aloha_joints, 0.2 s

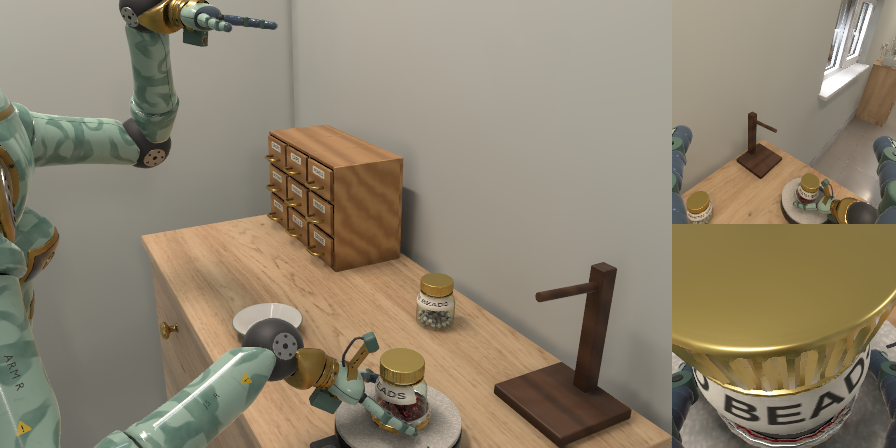R joints 6 34 -10 112 0 -59 131, 449 -280 49, 81 -22 -55, -26 -97 0, 78, tips 0 -45 96, 0 44 97. L joints 74 23 -23 124 63 -75 116, 385 -4 460, 58 -81 -12, -81 -59 4, 83, tips 0 50 96, 0 -49 97. Torso joints 412. Camera 107 -806 520, 42 83 -36, 89 -45 0
[1.288, 0.401, -0.409, 2.166, 1.094, -1.308, 2.031, 1.00, 0.000, 0.050, 0.096, 0.000, -0.049, 0.097, 0.099, 0.590, -0.170, 1.961, 0.007, -1.036, 2.290, 0.93, 0.000, -0.045, 0.096, 0.000, 0.044, 0.097, 0.412]

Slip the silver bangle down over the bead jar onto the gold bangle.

[1.288, 0.401, -0.409, 2.166, 1.093, -1.308, 2.031, 1.00, 0.000, 0.050, 0.096, 0.000, -0.049, 0.097, 0.099, 0.590, -0.169, 1.961, 0.007, -1.035, 2.290, 0.98, 0.000, -0.047, 0.096, 0.000, 0.046, 0.097, 0.412]
